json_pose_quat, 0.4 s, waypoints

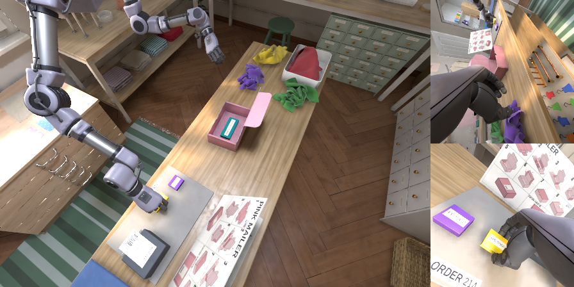R 285 -707 839, 0 0 -100, 86 -51 0, 37, tips 15 18 124, 23 70 126, 5 70 125, -12 42 56, -27 39 52. L 526 83 937, 62 -8 -78, 11 99 -2, 30, tips 15 -24 124, 23 -70 125, 5 -69 125, -13 -70 122, -33 -70 110. Base. Camera 543 -892 1669, -3 50 -87, 100 3 -2
{"right": {"position": [0.285, -0.707, 0.839], "rotation": [0.000, 0.868, 0.497, 0.000], "gripper": 0.037, "thumb": [0.015, 0.018, 0.124], "index": [0.023, 0.070, 0.126], "middle": [0.005, 0.070, 0.125], "ring": [-0.012, 0.042, 0.056], "little": [-0.027, 0.039, 0.052]}, "left": {"position": [0.526, 0.083, 0.937], "rotation": [0.327, 0.049, 0.943, -0.025], "gripper": 0.030, "thumb": [0.015, -0.024, 0.124], "index": [0.023, -0.070, 0.125], "middle": [0.005, -0.069, 0.125], "ring": [-0.013, -0.070, 0.122], "little": [-0.033, -0.070, 0.110]}, "base": [0.000, 0.000, 0.000]}

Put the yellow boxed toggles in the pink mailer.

{"right": {"position": [0.307, -0.664, 0.907], "gripper": 0.022, "thumb": [0.016, 0.033, 0.121], "index": [0.022, 0.063, 0.124], "middle": [0.005, 0.063, 0.124]}, "left": {"position": [0.526, 0.082, 0.937], "gripper": 0.031, "middle": [0.005, -0.070, 0.125], "ring": [-0.013, -0.069, 0.122]}}
